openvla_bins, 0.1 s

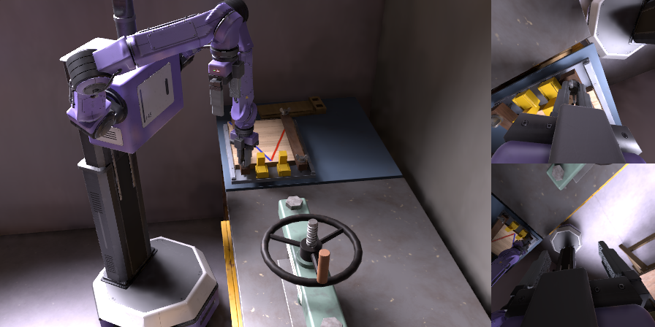R -49 -161 1370, 1 82 57, -40 53 -75, 94. L -4 -10 1961, 1 82 57, -86 -28 42, 18. Base. Camera 1197, -1 -82 -57

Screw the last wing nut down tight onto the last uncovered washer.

128 128 128 128 128 128 255 128 128 128 128 129 128 117 128 128 128
